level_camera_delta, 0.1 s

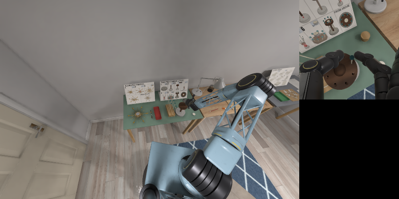R 471 991 722, 15 72 68, 92 15 -35, 23, tips 0 -24 175, 30 116 164, 0 22 178, -30 125 157. Base. Camera 2012, 0 79 61, 100 0 0

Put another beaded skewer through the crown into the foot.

R468486489506495494502t500499500i500505495m500501500r500499501 B500500500
